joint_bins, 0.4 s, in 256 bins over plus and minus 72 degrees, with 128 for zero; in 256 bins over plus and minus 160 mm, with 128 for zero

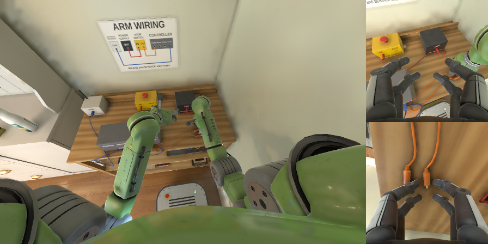R joints -7 -18 61 62 42 -132 38, 479 -176 20, 3 -10 -99, 96 27 0, 23, tips 18 -20 146, 18 19 147, -18 19 146, -18 -19 147. L joints -29 -59 90 94 21 -92 125, 471 15 245, 70 -26 -67, -35 -94 0, 72, tips 18 44 146, 18 -44 147, -18 -22 147, -18 22 147. Torso joints 695. Base. Camera 101 -10 728, 53 -7 -85, -14 -99 0

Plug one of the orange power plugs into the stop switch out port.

128 128 127 128 127 129 127 35 128 131 128 128 124 128 128 124 128 128 132 128 128 128 128 128 128 128 128 146 128 128 128 128 128 128 128 128 128 128 128 128 128 128 128 128
